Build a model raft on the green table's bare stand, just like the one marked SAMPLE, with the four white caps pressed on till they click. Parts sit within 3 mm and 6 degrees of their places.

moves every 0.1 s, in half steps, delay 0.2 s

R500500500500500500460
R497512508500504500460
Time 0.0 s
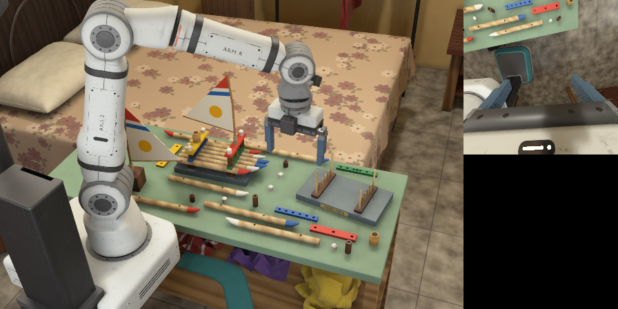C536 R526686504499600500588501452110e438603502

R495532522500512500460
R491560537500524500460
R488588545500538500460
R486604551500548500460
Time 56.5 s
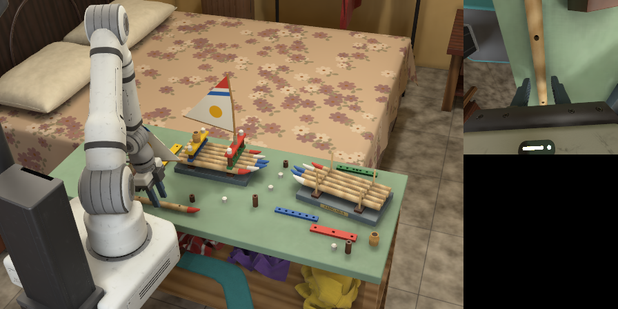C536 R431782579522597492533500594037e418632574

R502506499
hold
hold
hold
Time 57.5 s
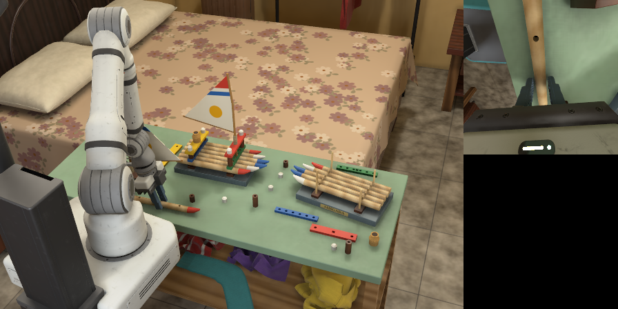C536 R432783579522597492533500594019e418634576

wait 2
R508480494500508500500
R525460486500516500500
R558456468500534500500
R591462453500554500500
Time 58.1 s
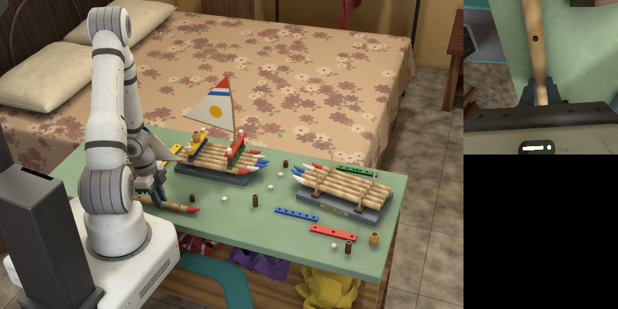C536 R433780578522597491537500593019e421630572

R607468446500568500500
R608470443499572498500
R602472444498576496500
R598476450499578498500
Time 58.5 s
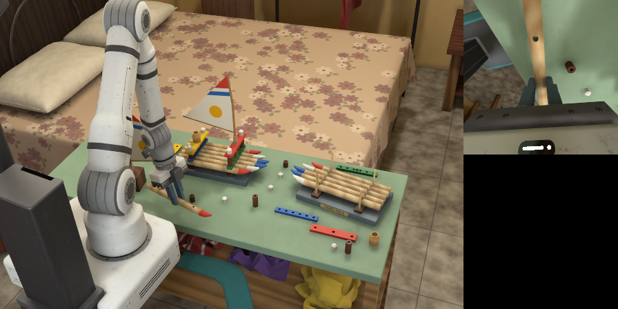C536 R452773567516597484572500570019e440623561

R597478457499576498500
R595476462499576498500
R591476468499578498500
R592478475497578499500
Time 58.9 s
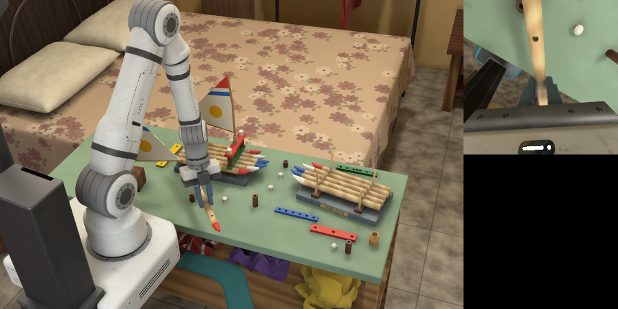C536 R475767556503597477599500512019e456621548

R591480482498576501500
R592480490500576500500
R592478494499576498500
R593478501499576498500
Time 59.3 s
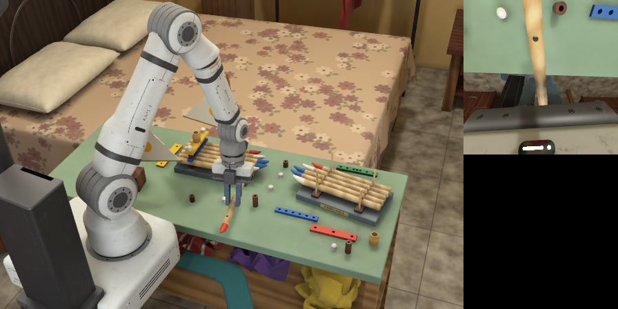C536 R492763552491597478592500462019e467622539

R595480509500576500500
R594480513500576500500
R596478521500576500500
R599478527500576500500
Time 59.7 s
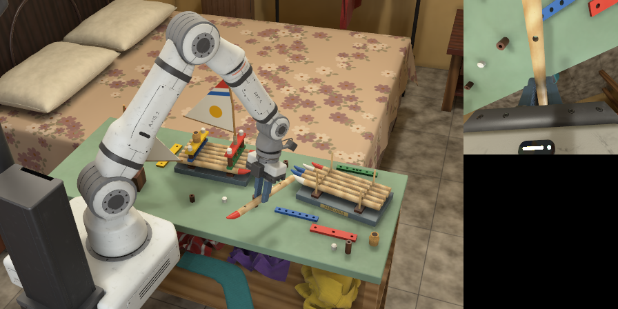C536 R513758553480597486556499417019e477627534

R604478533500576500500
R609478535502576499500
R613478538502574499500
R613480538502568499500
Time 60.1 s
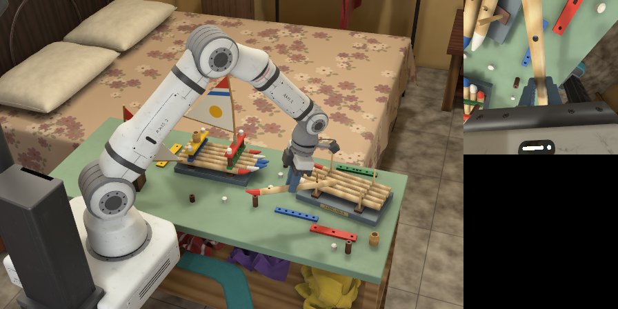C536 R538753560475597500494499400019e487636532

R598486534500554500500
R576492526499540498500
R551496518501526497500
R532498512501514497500
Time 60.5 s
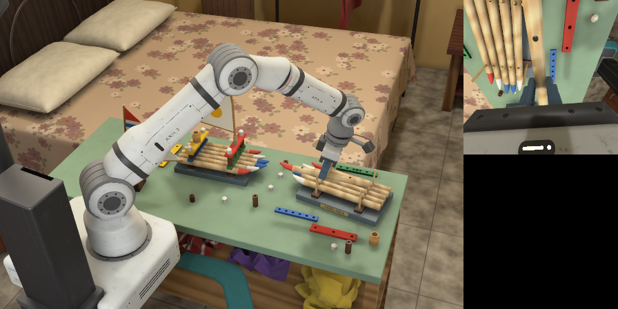C536 R559749568477597510454498411019e497647532

R518502505500508500500
R508504503500504500500
R503504501
hold
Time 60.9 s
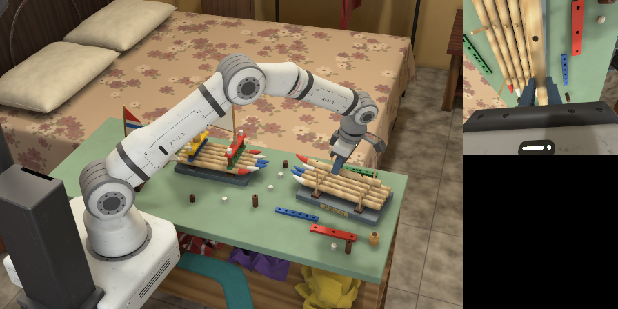C536 R564750569478597512447499415019e499651533

R500500500500502500500
hold
R500500500500500500500
hold
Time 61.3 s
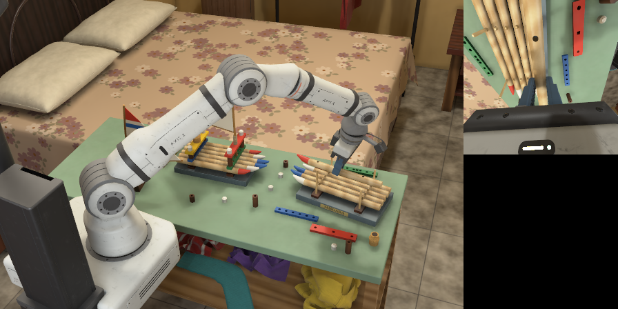C536 R564750569479597512446499416019e499651533

hold
R499504498
R497510499
R497514499
R500512500
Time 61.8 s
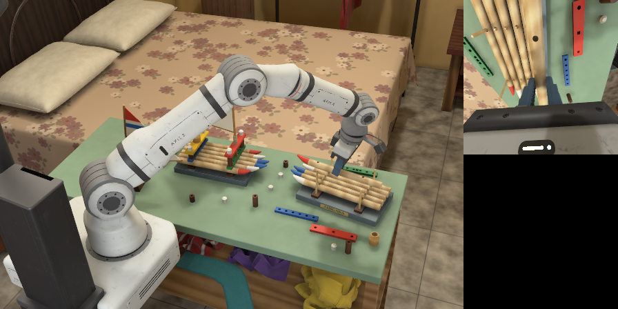C536 R564752569479597512447499415019e499652533

R500512500
R500512500
R499516498
R499522498
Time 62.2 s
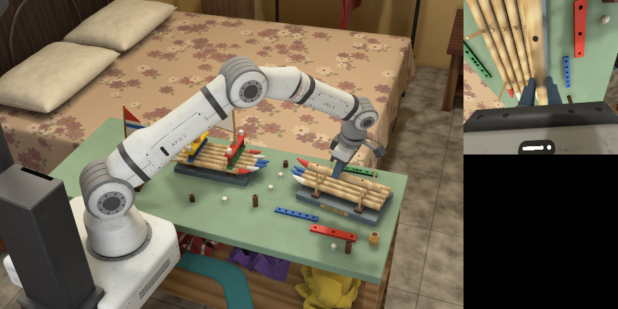C536 R564755569479597512447499415019e500653533

R500524500
R500522500
R500516500
R500510500
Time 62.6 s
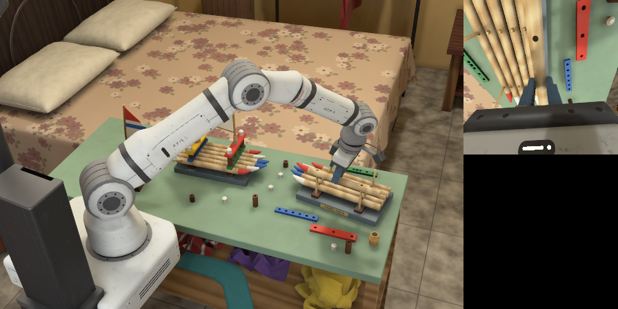C536 R564760569479597512447499415019e501655534

R500506500
hold
hold
hold
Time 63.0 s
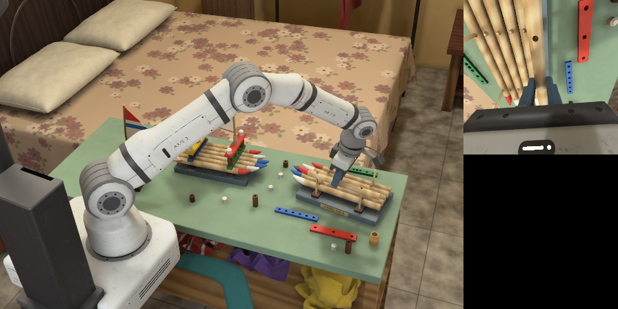C536 R564761569479597512447499415019e501656534

R500494500
R500488500
R500474500
R500462500
R500458500
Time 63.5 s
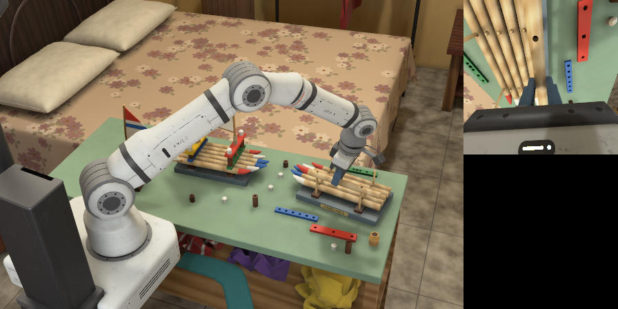C536 R564757569479597512447499415019e501655534

R497462499
R500476500
R500488500
hold
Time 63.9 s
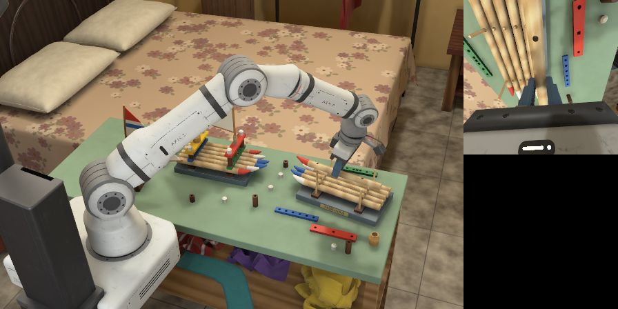C536 R564750569479597512447499415019e499651533

hold
hold
R499506498
R499512498
R499514498
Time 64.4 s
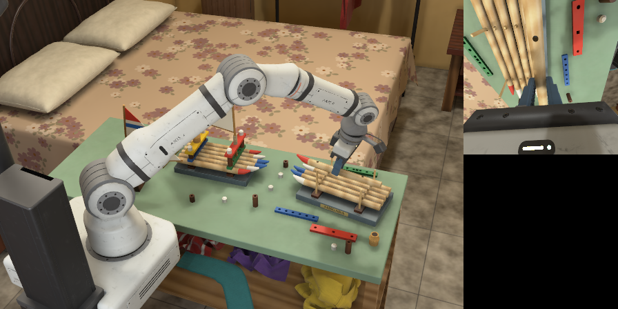C536 R564751569479597512447499415019e499651533

R500512500
R500512500
R500512500
R500510500
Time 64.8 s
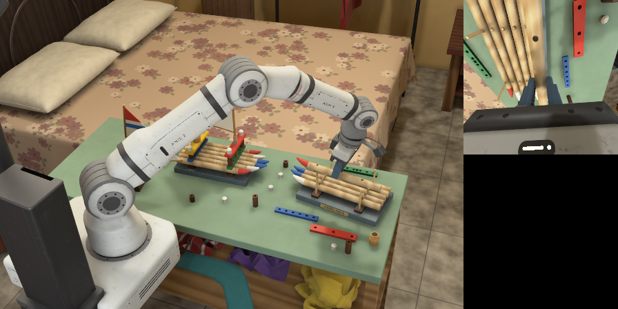C536 R564754569479597512447499415019e500652533

R500506500
hold
hold
hold
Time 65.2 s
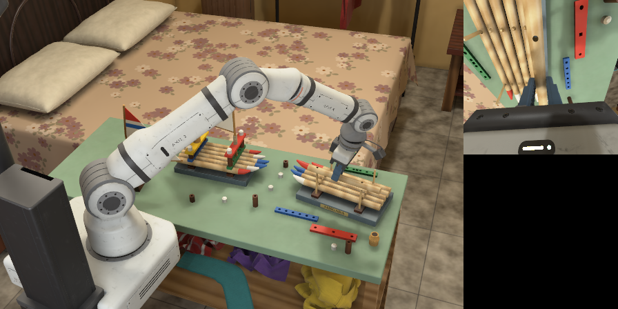C536 R564755569479597512447499415019e500653533

R499506498
R499514498
R500522500
R500522500
R498518501
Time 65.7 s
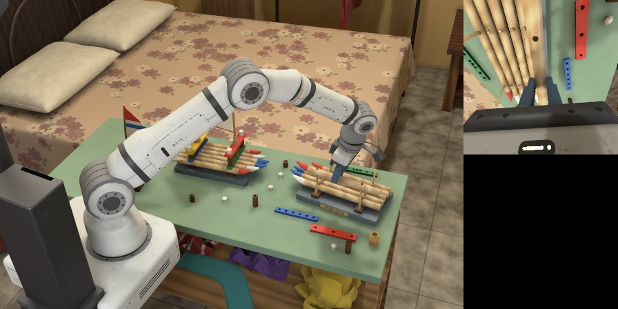C536 R564759569479597513447499416019e501655533

R497510499
R499504498
hold
hold
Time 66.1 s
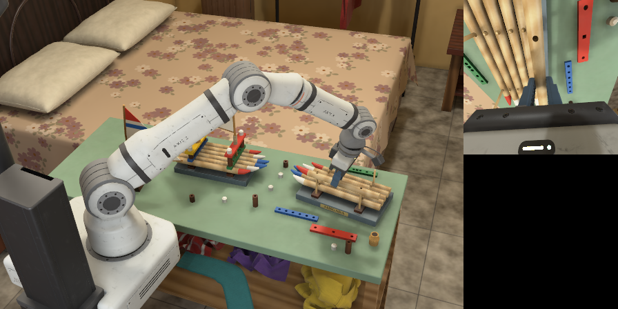C536 R563761569479597513446499416019e501656534

hold
R500516500
R500530500
R500536500
R499532498
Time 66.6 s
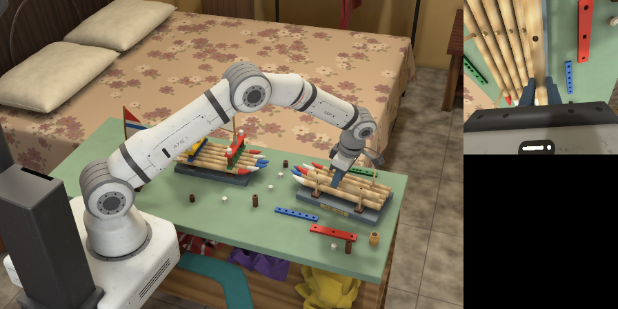C536 R563763569479597513446499416019e502658534

R499526498
R499520498
R499514498
R499508498
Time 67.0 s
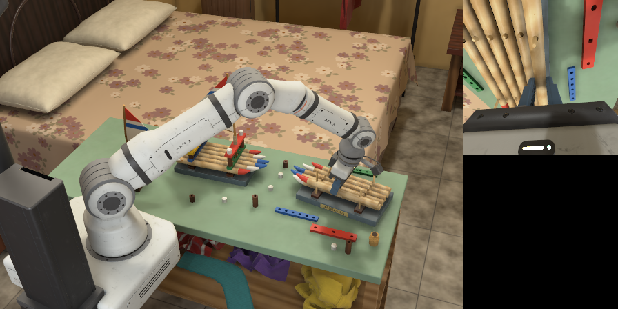C536 R563770569479597513446499416019e504661535

R499504498
hold
hold
hold
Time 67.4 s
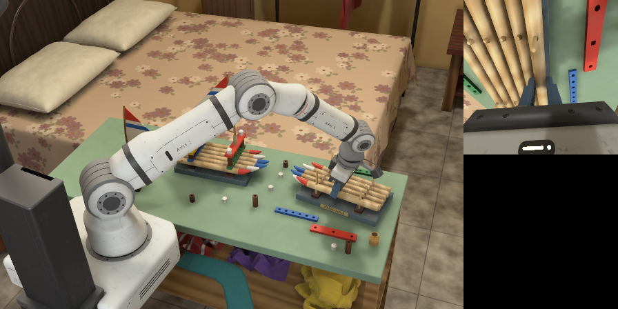C536 R564771569479597513446499416019e504662535

R499500498498500501510
R499500498498500501507
hold
hold
hold
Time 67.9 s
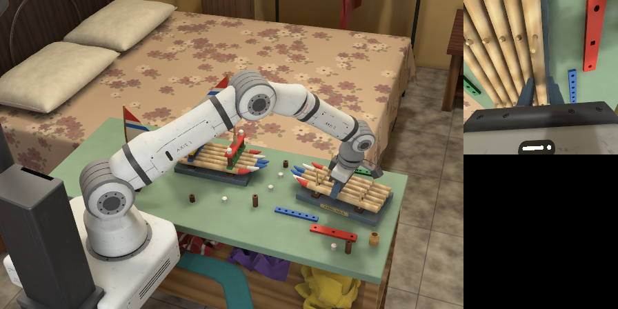C536 R563771569478597512446498416029e504662535

hold
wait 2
R507478501499500498500
R519454507497498495500
R540444534491496485500
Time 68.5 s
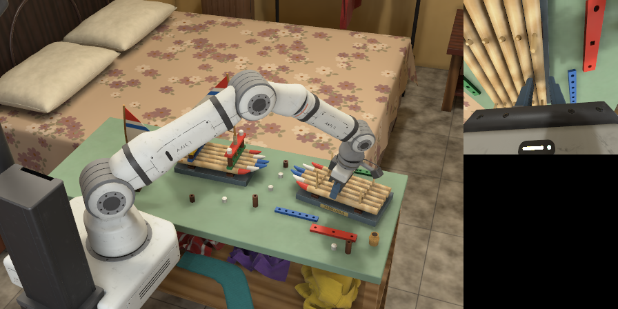C536 R563771569478597512446498416026e504662535

R561450564485492476509
R567466586481490469500
R559480594480490463500
R540504600481490460500
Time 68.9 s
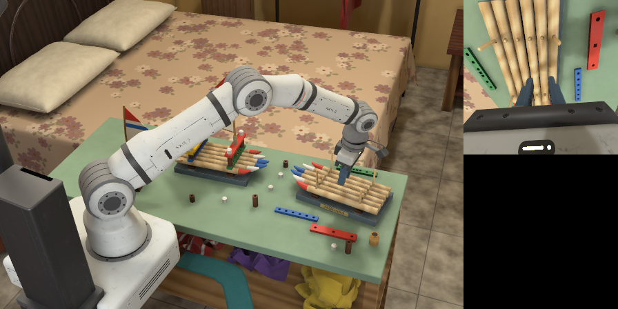C536 R574760578491600503450498414026e502665543

R518530604481490460500
R500552599484490461500
R490558587485490463500
R488552565489492472500
